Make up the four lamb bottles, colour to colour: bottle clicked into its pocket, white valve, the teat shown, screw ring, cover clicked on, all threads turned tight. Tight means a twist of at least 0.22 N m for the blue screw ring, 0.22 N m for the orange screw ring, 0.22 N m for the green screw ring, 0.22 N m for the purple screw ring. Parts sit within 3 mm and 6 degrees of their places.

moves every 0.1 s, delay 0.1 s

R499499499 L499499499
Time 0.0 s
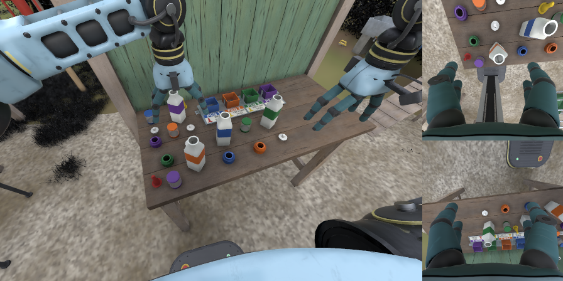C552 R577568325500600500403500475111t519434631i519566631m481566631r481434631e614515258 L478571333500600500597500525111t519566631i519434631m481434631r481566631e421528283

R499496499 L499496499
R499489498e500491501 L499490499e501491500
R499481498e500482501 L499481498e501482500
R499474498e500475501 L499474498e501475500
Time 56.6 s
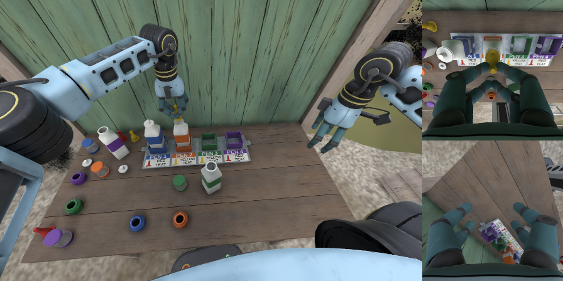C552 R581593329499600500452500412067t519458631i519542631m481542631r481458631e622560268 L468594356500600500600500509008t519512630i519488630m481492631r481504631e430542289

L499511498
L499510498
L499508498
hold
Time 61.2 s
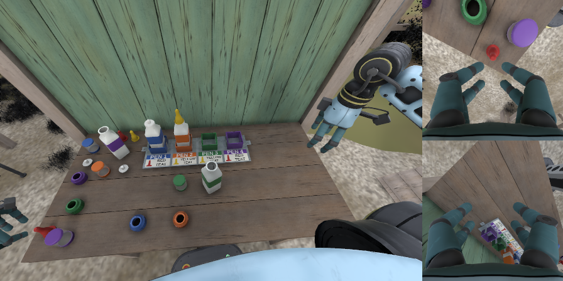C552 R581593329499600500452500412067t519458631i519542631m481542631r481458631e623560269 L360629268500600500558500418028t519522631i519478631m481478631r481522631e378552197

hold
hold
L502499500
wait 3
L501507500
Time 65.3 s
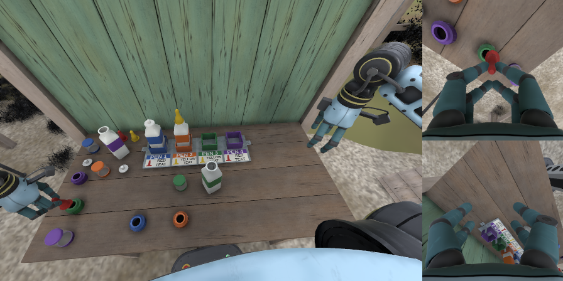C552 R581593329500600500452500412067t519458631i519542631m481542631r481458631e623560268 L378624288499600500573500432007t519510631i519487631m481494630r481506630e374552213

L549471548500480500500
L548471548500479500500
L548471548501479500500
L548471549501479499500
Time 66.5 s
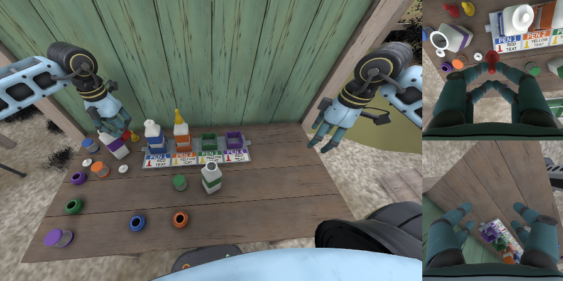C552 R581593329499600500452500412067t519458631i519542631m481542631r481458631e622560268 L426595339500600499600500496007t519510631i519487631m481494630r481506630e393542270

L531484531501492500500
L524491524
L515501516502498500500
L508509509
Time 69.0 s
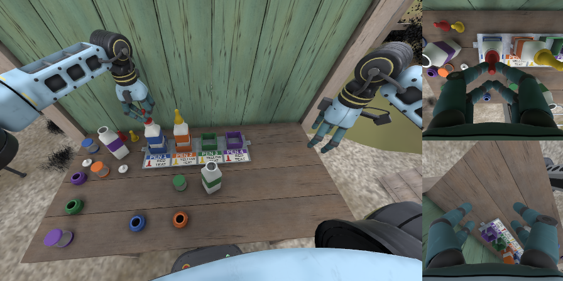C552 R581593329499600500452500412067t519458631i519542631m481542631r481458631e622561268 L439596353500600500600500508007t519511631i519487631m481494630r481506630e410543282

hold
hold
hold
L499500498t500496499i500506498m500504499r500496499
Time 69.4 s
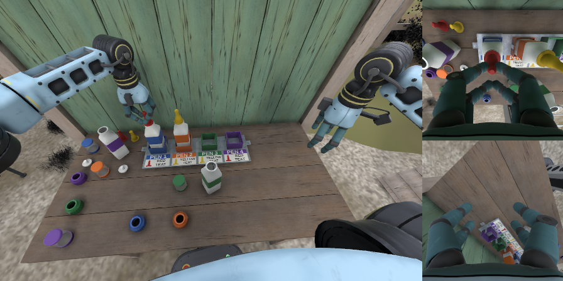C552 R581593329499600500452500412067t519458631i519542631m481542631r481458631e622561268 L439598354500600500600500508008t519511631i519487631m481494630r481506630e410544282

L499499498t500499500i500501500m500501500r500501500
Lt500502500i500498500m500498500r500502500
L499497498t500504500i500496500m500496500r500504500
L499490498t500510499i500490499m500487500r500512500
L500481498t500522499i500479499m500476500r500524500
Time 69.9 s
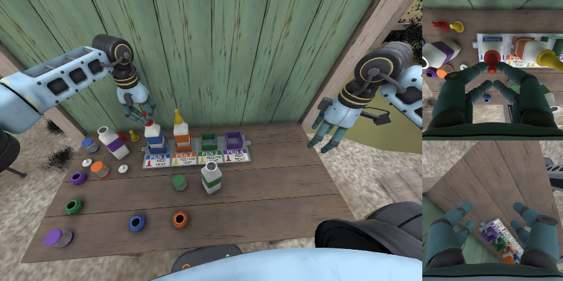C552 R581593329499600500452500412067t519458631i519542631m481542631r481458631e622560268 L439598353500600500600500508015t519515631i519483632m481491630r481509630e410544282

L500476496500499500500t500518500i500484500m500478501r500522501
L499477492m500485500r500515500
L498486483500498500500t500503500i500497500
L498499472500496500500
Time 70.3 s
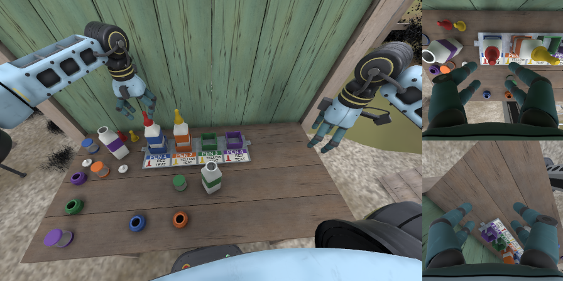C552 R581593329499600500452500412067t519458631i519542631m481542631r481458631e622561268 L439591352500600500600500509051t519534631i519466631m481468631r481532631e409541282

L497512459500490500500m500498500
L497523449500485500500r500501500
L497530441499480500500
L497535436499477499500e462510466
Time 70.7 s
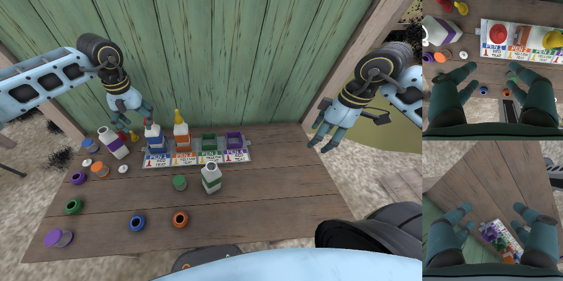C552 R581593329499600500452500412067t519458631i519542631m481542631r481458631e622561268 L439595339500600501598500521052t519534631i519466631m481466631r481534631e399542275

L498537433499476499500e465509464
L498537432499475499500
L498537432499475499500
L497537432498475499500
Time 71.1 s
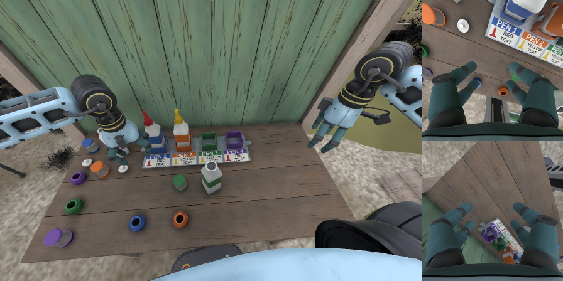C552 R581593329499600500452500412067t519458631i519542631m481542631r481458631e622560268 L439607318500600501588500547052t519534631i519466631m481466631r481534631e387545263

L497538432498475499500
L497537433499475500500
L498536435499477500500
L499534440499480500500
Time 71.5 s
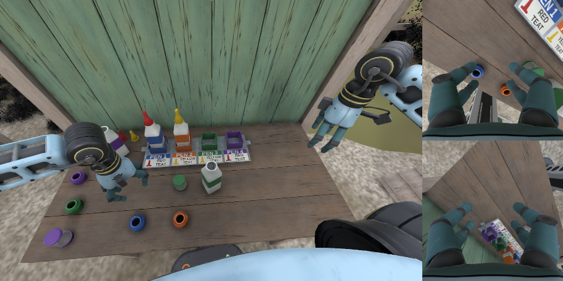C552 R581592329499600500452500412067t519458631i519542631m481542631r481458631e622560268 L438619296500600501571500570052t519534631i519466631m481466631r481534631e379550250

L499532451499485499500
L499530462499490500500
L499526477
L499522488
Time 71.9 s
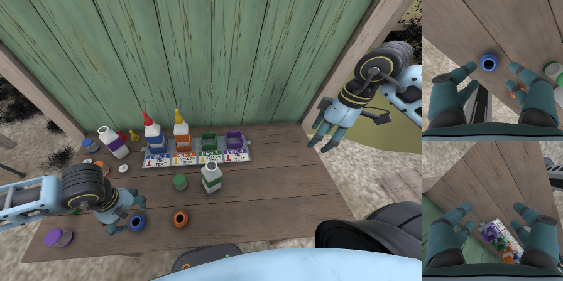C552 R581592329499600500452500412067t519458631i519542631m481542631r481458631e622560269 L438630280500600500558500581052t519534631i519466631m481466631r481534631e376555240

L500514495
hold
L500502499
Le500497502
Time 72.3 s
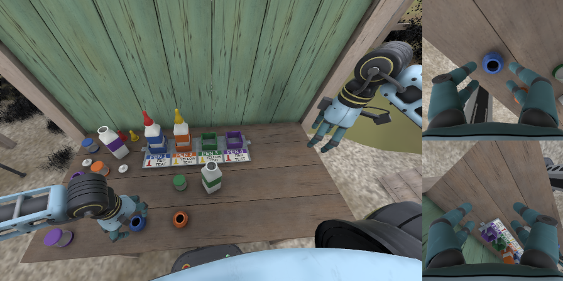C552 R581592329499600500452500412067t519458631i519542631m481542631r481458631e622560268 L438635278500600500558500582052t519534631i519466631m481466631r481534631e376557239

hold
hold
hold
hold
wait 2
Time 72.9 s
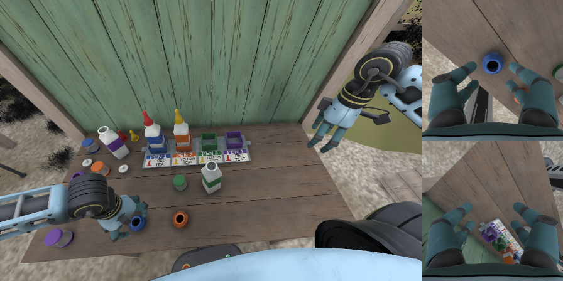C552 R581593329499600500452500412067t519458631i519542631m481542631r481458631e622560268 L438635278500600500558500582052t519534631i519466631m481466631r481534631e376557240

hold
L501500500
hold
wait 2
L498508499
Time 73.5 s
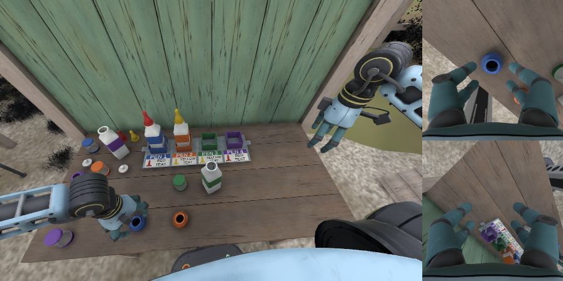C552 R581593329499600500452500412067t519458631i519542631m481542631r481458631e622560268 L438635278500600500558500582052t519534631i519466631m481466631r481534631e376557240

L498516499
L498524499
L499527499
L499526499501500499500
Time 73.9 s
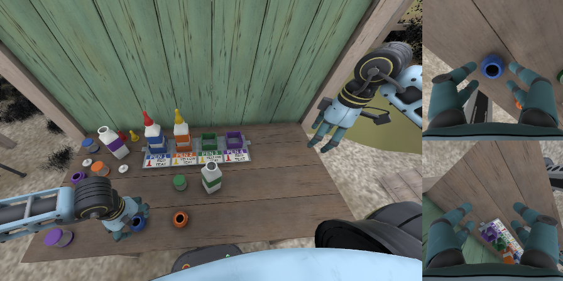C552 R581593329499600500452500412067t519458631i519542631m481542631r481458631e622560268 L438641279500600499558501582052t519534631i519466631m481466631r481534631e376559241

L499521499
L500513499
hold
hold
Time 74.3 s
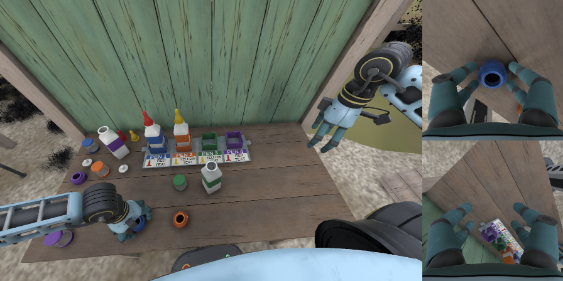C552 R581593329499600500452500412067t519458631i519542631m481542631r481458631e622560268 L438648278501600500558500582052t519534631i519466631m481466631r481534631e377562242

hold
hold
Lt500488500i500512500m500512500r500488500
hold
Lt500492500i500508500m500508500r500492500
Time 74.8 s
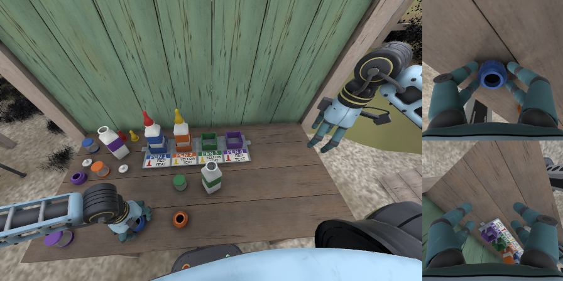C552 R581593329499600500452500412067t519458631i519542631m481542631r481458631e622560268 L438648278501600500558499582041t519528631i519471632m481471631r481529631e377562242

Lt500497499i500506498m500506498r500494498
Lt500494498i500511497m500510497r500490497
Lt500492497i500514495m500513496r500487496
L499494500500499501500t500494498i500511497m500510497r500489497
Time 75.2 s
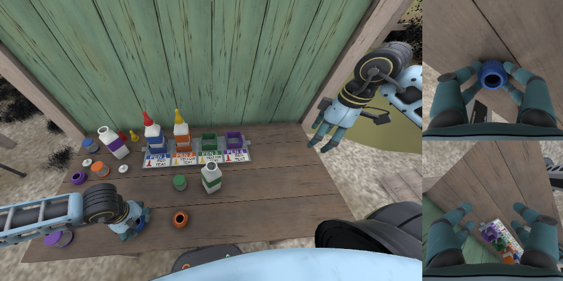C552 R581593329499600500452500412067t519458631i519542631m481542631r481458631e622560268 L438648278501600500558499582032t519524631i519475631m481476631r481524631e377562242

L500484503500498501500t500496499i500508498m500507498r500492498
L500473511500493501500
L501464524500484500500
L501459538500471500500t500495499i500509498m500508498r500491498e505483519
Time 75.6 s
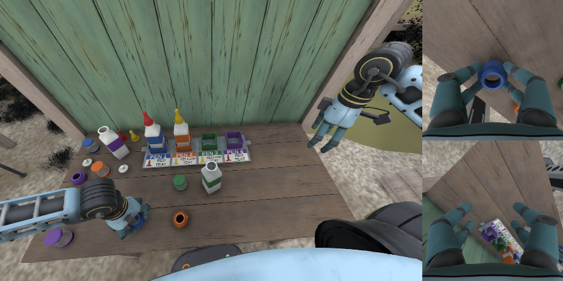C552 R581593329499600500452500412067t519458631i519542631m481542631r481458631e622560268 L437642281500600500554500584032t519524630i519476631m481476630r481524631e377561242

L502455549500456500500t500494499i500510498m500509498r500490498
L502453555500446500500t500493498i500512497m500511497r500488497
L502453557500440500500
L502452558501438500500i500513496
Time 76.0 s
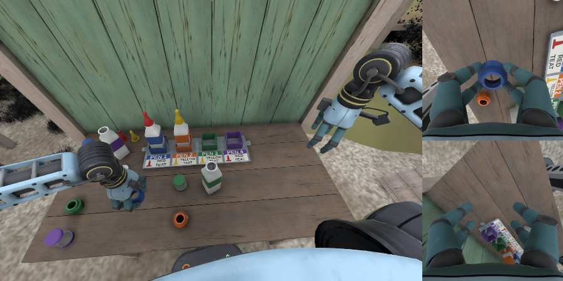C552 R581593329499600500452500412067t519458631i519542631m481542631r481458631e622560268 L438628297499600500506500600031t519523630i519476631m481476630r481524631e379556249

L502452558501438500500
Re500499501 L503452558501438500500m500512497e522483534
L503453558501438500500e525481534
L502453559501437500500
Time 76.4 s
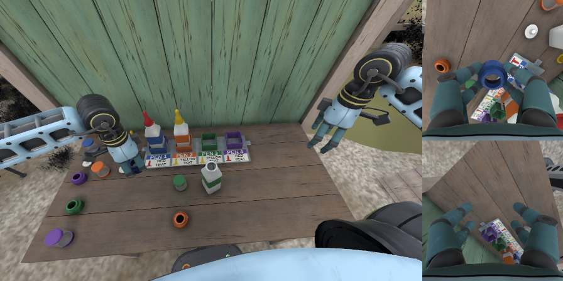C552 R581593329499600500452500412067t519458631i519542631m481542631r481458631e622560268 L438612317499600499438500578031t519523630i519476631m481477630r481524631e385551260

L502452559501437500500
L502453557501438500500
L502454555501440500500
L501459552501447500500
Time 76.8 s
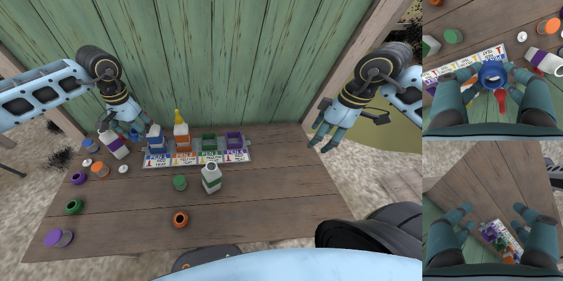C552 R581593329499600500452500412067t519458631i519542631m481542631r481458631e622560268 L439595337500600499401500517031t519523630i519476631m481477631r481524631e395545272

L501465547502458501500
L500476539502470501500
L500488531502481501500
L499501522501490501500
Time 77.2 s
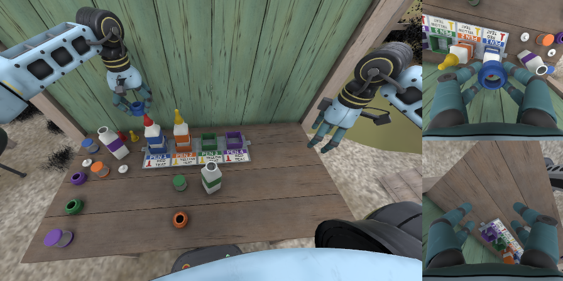C552 R581593329499600500452500412067t519458631i519542631m481542631r481458631e622560268 L439584353500600499405500470031t519523630i519476631m481477631r481524631e410539281

L498511513501495501500
L498514505
L498510501t499495499i500510498m500509498r500489497
Lt499496499i500508498m500507498r500492498
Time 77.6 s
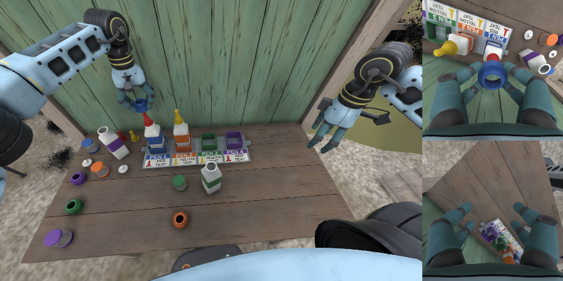C552 R581593329499600500452500412067t519458631i519542631m481542631r481458631e622560268 L439587358499600499407499463031t519523630i519476631m481477631r481524631e417540285

hold
hold
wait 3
L499500497
hold
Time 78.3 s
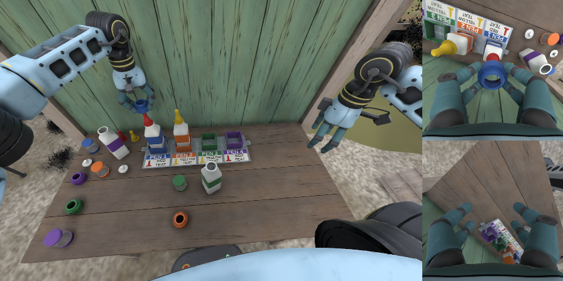C552 R581593329499600500452500412067t519458631i519542631m481542631r481458631e622560268 L439588358499600500407499464032t518524630i519476631m481476631r481524631e417541285

hold
L499499498
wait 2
L499504499500500499500
L498510499
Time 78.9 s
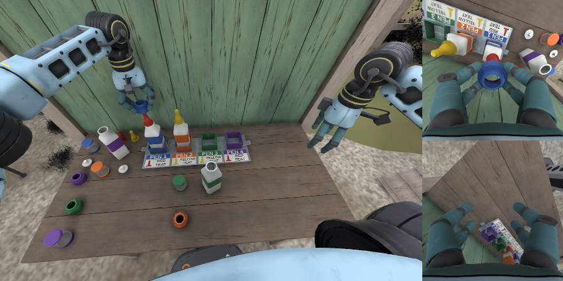C552 R581593329499600500452500412067t519458631i519542631m481542631r481458631e622560268 L439588358499600500407499464032t518524630i519476631m481476631r481524631e416541285

L498519499
L499526498
L499531498
L499533498
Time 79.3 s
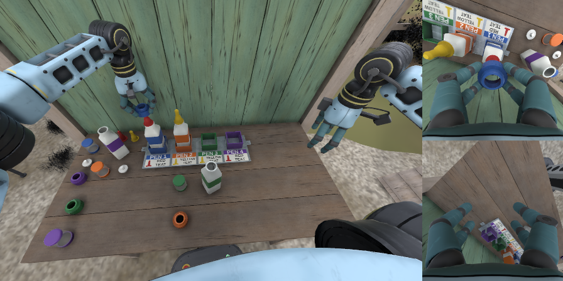C552 R581593329499600500452500412067t519458631i519542631m481542631r481458631e622560268 L439593358500600500407500464032t518524630i519476631m481476631r481524631e415543285

L499531498
L500527498
L500520499
L500515499501504500500
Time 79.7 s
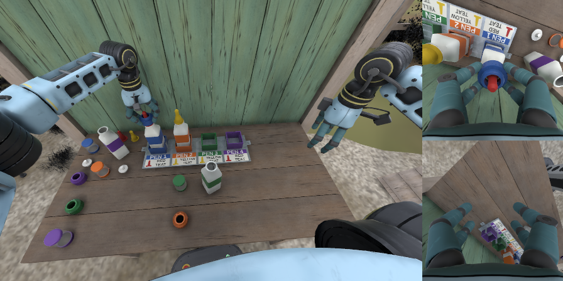C552 R581593329499600500452500412067t519458631i519542631m481542631r481458631e622560268 L439604358500600500407500464032t518524630i519476631m481476631r481524631e415548285

L499508499501524500500
L499504498501546500500
L499501498500563500500i500509498m500508498r500491498
L499501498500570500500t500495499i500511497m500510497r500489497
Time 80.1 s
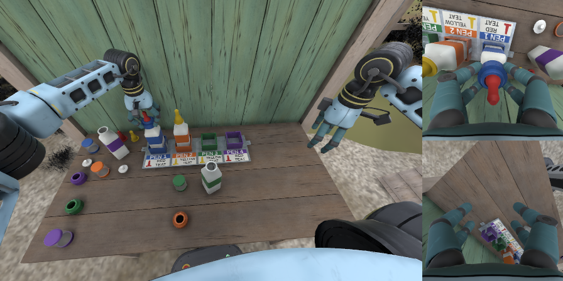C552 R581593329499600500452500412067t519458631i519542631m481542631r481458631e622560268 L439608358500600500401500486032t518524630i519475631m481476631r481524631e414550285

L499501498500572500500t500494499i500512497m500511497r500488497
L499501498500573500500t500493499i500513497m500512497
L499500498500573500500r500487496
L499501498500573500500
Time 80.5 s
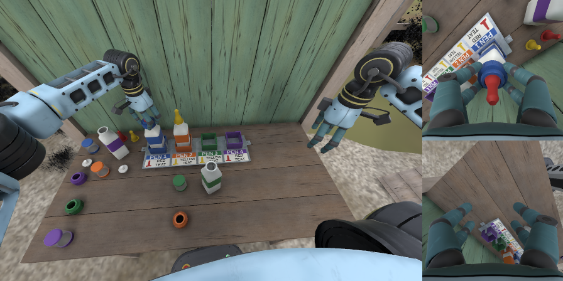C552 R581593329499600500452500412067t519458631i519542631m481542631r481458631e622560268 L439608358500600500422500563031t519524630i519476631m481476630r481524631e414550285

L499501498500573500500
L499501498500573500500
L499501498500573500500
L499501498500573500500
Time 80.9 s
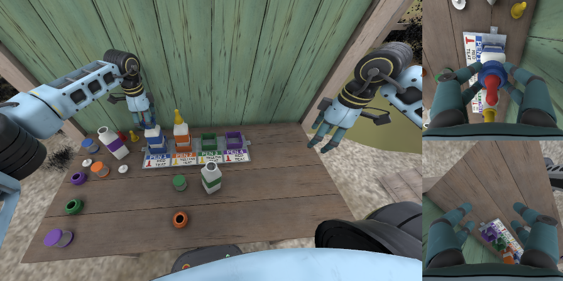C552 R581593329499600500452500412067t519458631i519542631m481542631r481458631e622560268 L439608358500600500496500600031t519524631i519476631m481477631r481524631e414550285

L499501498500573500500
L499501498501573500500
L499501498501573500500
L499501498501573500500
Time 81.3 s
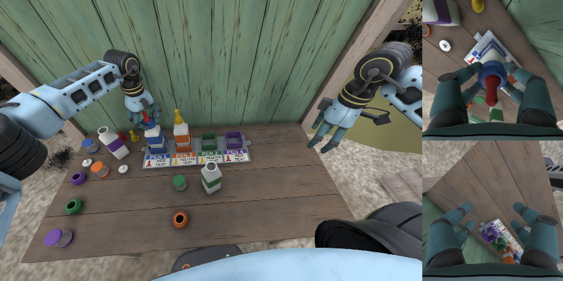C552 R581593329499600500452500412067t519458631i519542631m481542631r481458631e622560268 L439608358500600500572500569031t519524631i519476631m481477631r481524631e414551285

L499501499500573500500
L499501499500573500500
L499501498500573500500
L499501498500573500500
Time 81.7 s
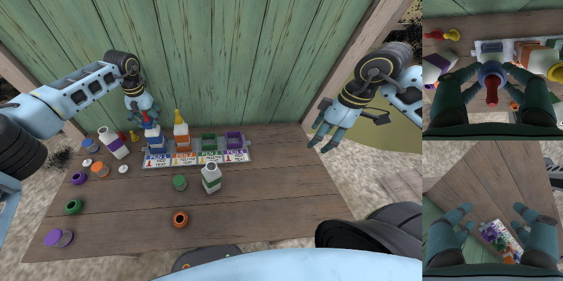C552 R581593329499600500452500412067t519458631i519542631m481542631r481458631e622560268 L439608358501600500600499491031t519524631i519476631m481477631r481524631e414551285

L499501498501573500500
L499501499501569500500
L499500498500550500500
hold
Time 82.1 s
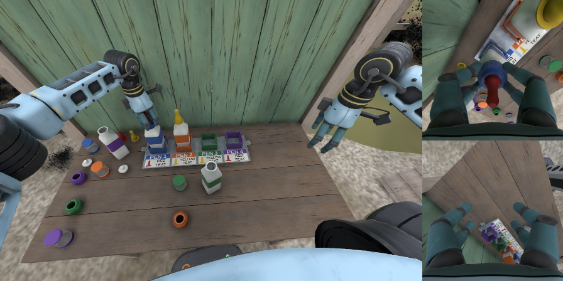C552 R581593329499600500452500412067t519458631i519542631m481542631r481458631e622560268 L439608358501600500560500420031t519523631i519476631m481477631r481524631e414551285

L499500499500510500500
hold
hold
hold
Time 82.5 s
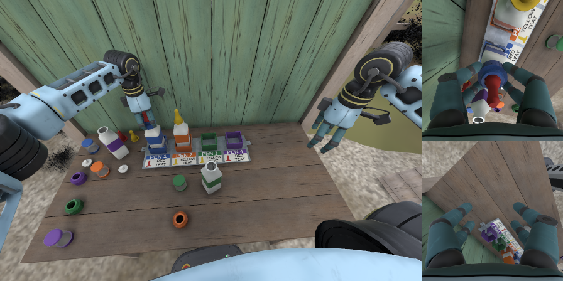C552 R581593329499600500452500412067t519458631i519542631m481542631r481458631e622560268 L439608358500600500539500408031t519523631i519476631m481477631r481524630e414551285

hold
Li500511497m500510498r500489497
Lt500497499i500505499m500505499r500495499
L499499498t500501500i500499500m500499500r500501500
L499499498500496500500t500503500i500497500m500497500r500503500
L499499498500477500500t500504500i500496500m500496500r500504500
